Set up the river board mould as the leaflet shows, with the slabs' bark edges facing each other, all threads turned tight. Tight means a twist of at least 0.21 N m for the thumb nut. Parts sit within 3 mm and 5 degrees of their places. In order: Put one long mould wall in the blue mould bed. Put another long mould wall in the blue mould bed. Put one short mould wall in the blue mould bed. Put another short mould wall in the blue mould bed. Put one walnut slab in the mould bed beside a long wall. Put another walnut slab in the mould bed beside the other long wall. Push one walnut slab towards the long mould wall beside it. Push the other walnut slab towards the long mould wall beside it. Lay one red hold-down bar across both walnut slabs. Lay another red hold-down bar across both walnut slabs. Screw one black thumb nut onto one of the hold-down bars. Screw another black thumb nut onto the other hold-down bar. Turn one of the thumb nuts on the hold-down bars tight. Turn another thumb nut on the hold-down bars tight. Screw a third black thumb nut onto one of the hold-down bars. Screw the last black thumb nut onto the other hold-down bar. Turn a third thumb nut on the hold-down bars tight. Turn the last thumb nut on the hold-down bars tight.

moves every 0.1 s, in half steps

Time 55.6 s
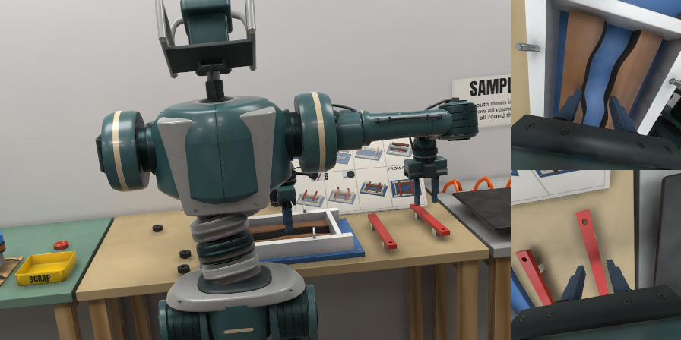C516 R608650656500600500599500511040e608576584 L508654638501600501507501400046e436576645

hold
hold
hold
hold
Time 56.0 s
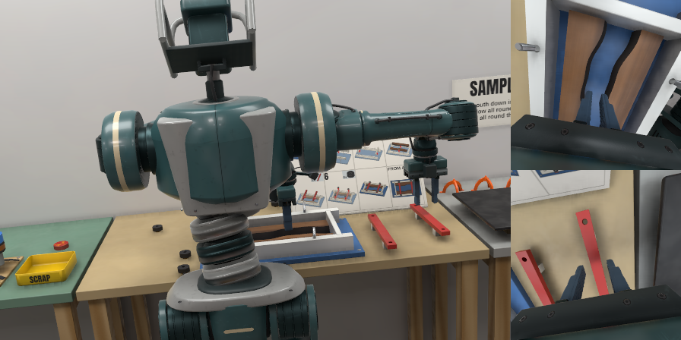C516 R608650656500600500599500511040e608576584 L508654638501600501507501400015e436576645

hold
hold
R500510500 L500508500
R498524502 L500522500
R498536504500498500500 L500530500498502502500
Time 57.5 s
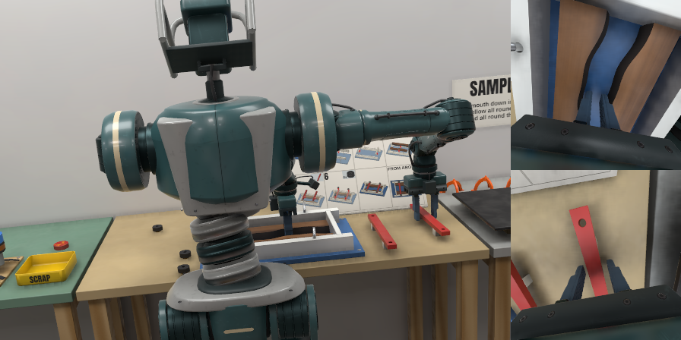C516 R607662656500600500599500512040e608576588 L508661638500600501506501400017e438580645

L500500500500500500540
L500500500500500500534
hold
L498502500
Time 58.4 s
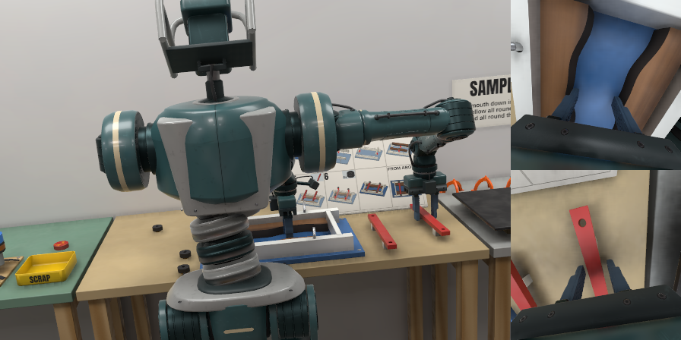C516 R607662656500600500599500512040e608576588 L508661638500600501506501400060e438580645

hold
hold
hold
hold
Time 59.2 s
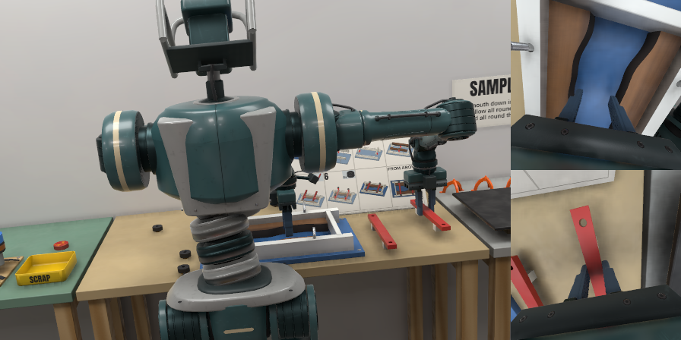C516 R607657656500600500599500512023e608576587 L507655638500600501508501400047e437578645

R498414500 L449432511500474500500
R494410500 L423452517500460500500
R486408501 L407478520500450500500
R462422498 L402496522498448502500
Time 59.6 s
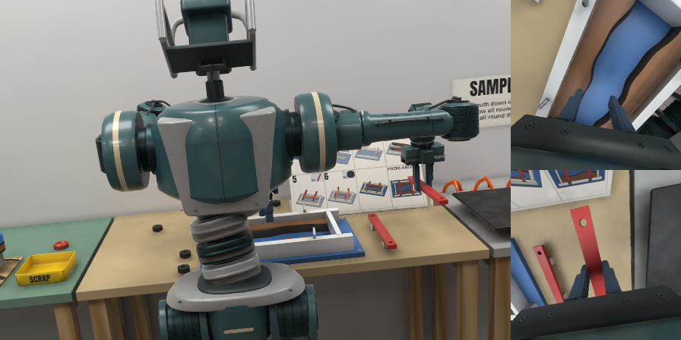C516 R605638656500600500599500512023e608576582 L491646642500600501537501407047e421570648

R426444491 L400500524498448502500
R397468487500502500500 L398500528500446502500
R381486486 L398500534500446500500
R377498484498502502500 L399500542500446500500
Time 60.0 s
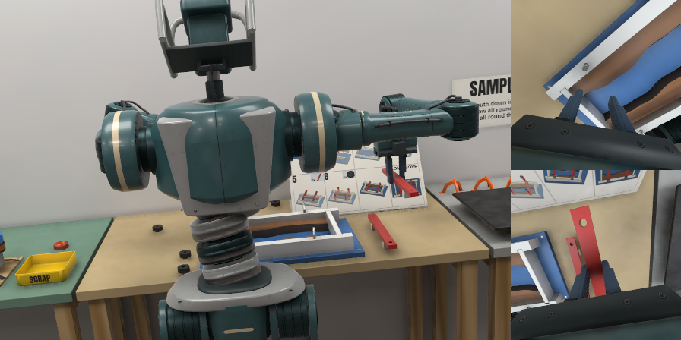C516 R584632653501600501599499511023e608575582 L469646648501600500570500429047e400569646

R375502484 L394502551500446502500
R375500486 L394500557500446502500
R375500486500502502500 L396500561500446500500e424494465
R375500484 L396500563500446500500
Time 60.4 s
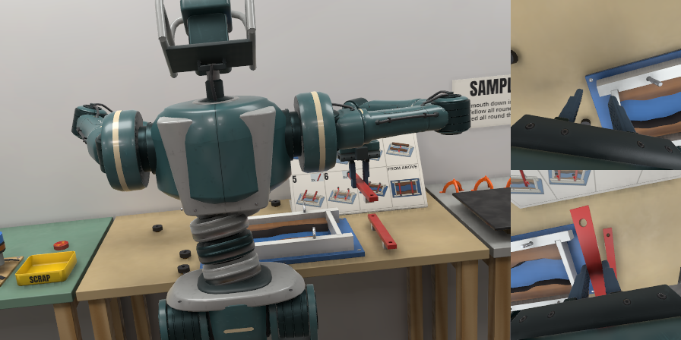C516 R557632650500600501600500510023e607574592 L447646661500600500593500462047e381568639

R375500484498502500500 L394500565500446500500
R375500486e464476600 L396500563500448502500
R375500486e453472607 L394500565500446502500
R377498486500502500500e439476610 L394500563500446500500
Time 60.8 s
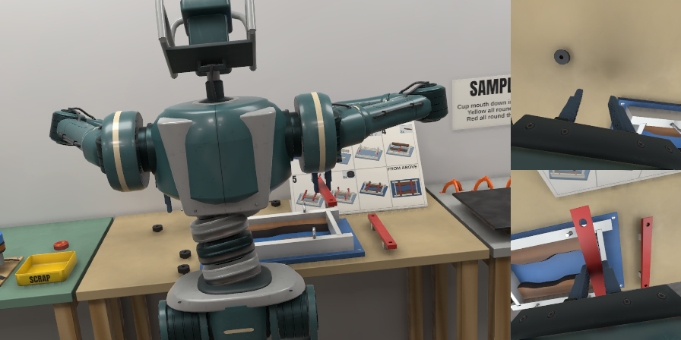C516 R531632647501600500600499509023e600570613 L424646675500600500600500502047e369568631

R375498482e423478611 L394500563500448500500
R377498484500502502500 L410510554500456500500
R375498486500502502500 L435522540500466502500
R373500486 L465524522502480502500
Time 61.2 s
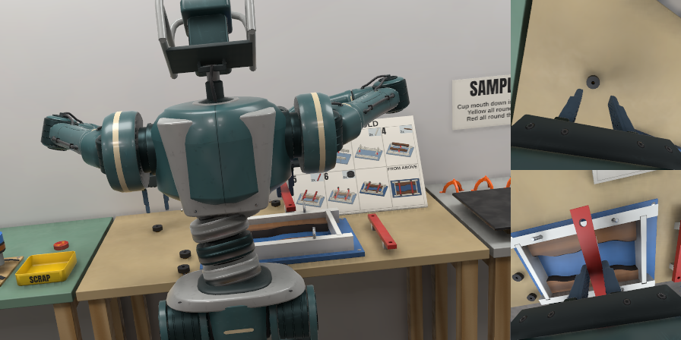C516 R505632644500600500600500508023e581566636 L407649684500600499595500531047e364571628

R373500484500502500500 L485514509
R381508484e378498566
R389522485500502502500e385506551
R416540491500502502500 L502500500500500500500
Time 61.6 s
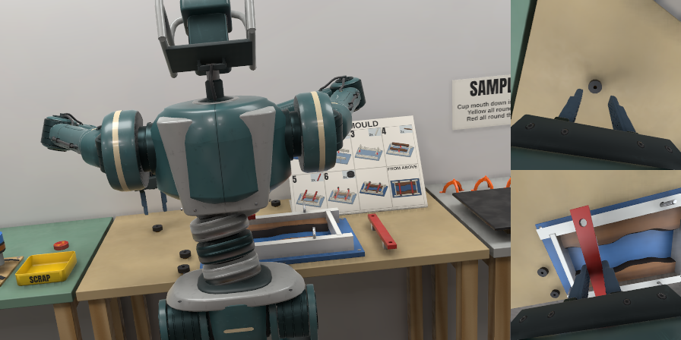C516 R480635640500600500600500507023e556566651 L406650685500600500595500532047e364571628

R454554495
R484546501
R498522502
hold
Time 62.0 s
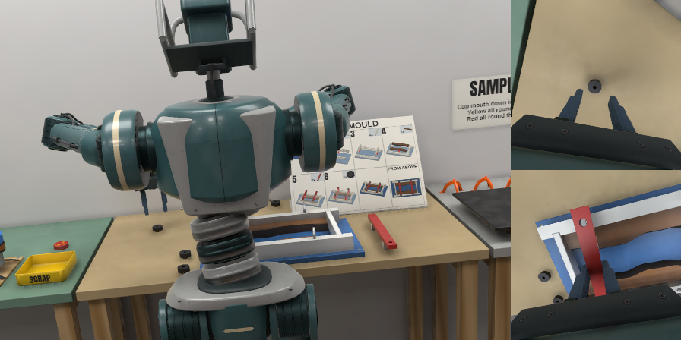C516 R477643640500600500600500506023e548571653 L406650685500600500595500532047e364571628

hold
R504502500
R508504503
R508504503
R504502500
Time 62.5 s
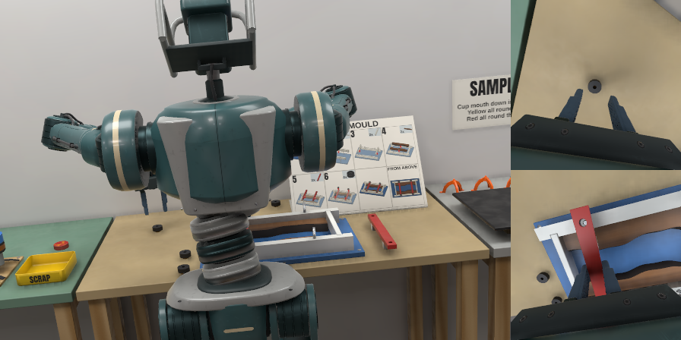C516 R478643640500600500600500506023e549572653 L406650685500600500595500532047e364571628

R502506500
R502512500
R500524500500500498500
R500532500
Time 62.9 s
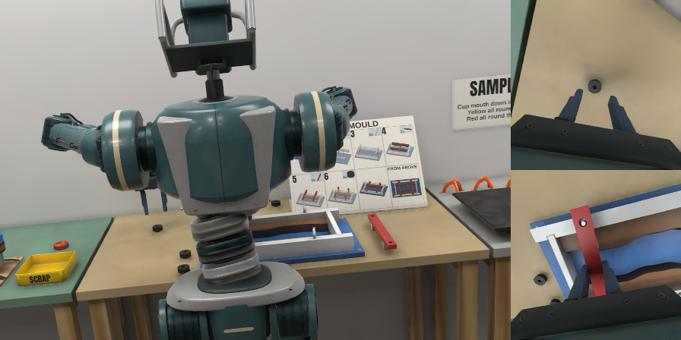C516 R478645641500600500600500506023e549573653 L406650685500600500595500532047e364571628

R500534500
R500530500
R500518500
hold
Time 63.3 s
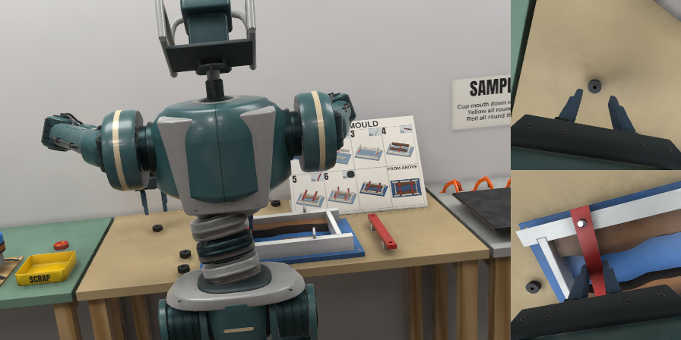C516 R478652641500600500600500506023e548577653 L406650685500600500595500532047e364571628

hold
R500500500502500500517
hold
hold
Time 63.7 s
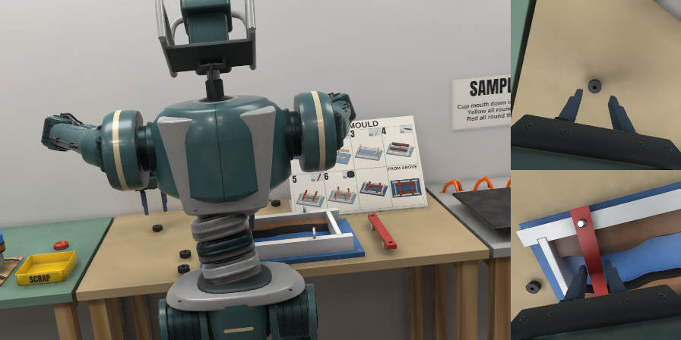C516 R478652641500600501600500506037e548577653 L406650685500600500595500532047e364571628

hold
R502484498
R506456498
R528438500
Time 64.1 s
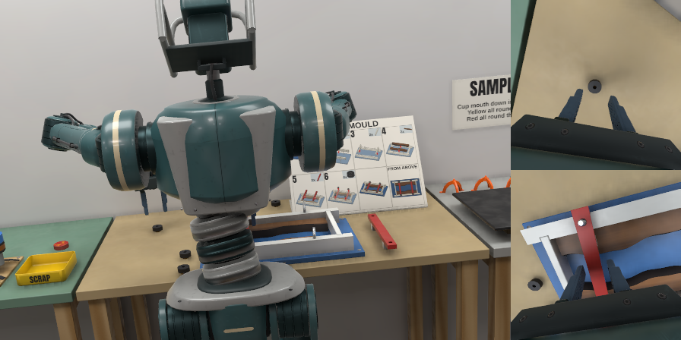C516 R478648640500600501600500506040e549575653 L406650685500600500595500532047e364571628

R564438502
R598458502498500500500e605466459
R620482502e622480440
R630496500e631498420
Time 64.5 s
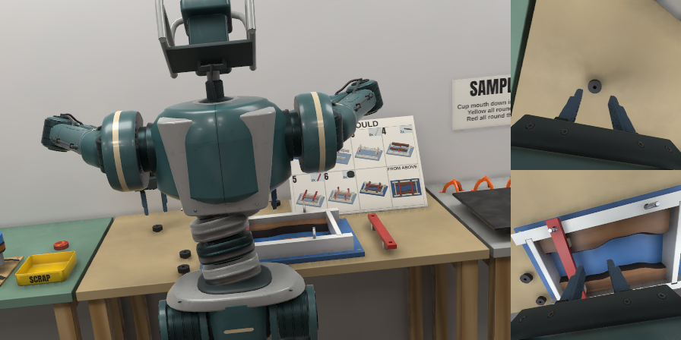C516 R497639641500600501600500506040e570568644 L406650685500600500595500532047e364571628

R630500500e628500404
R632502500500502500500
R630500502
R632500502
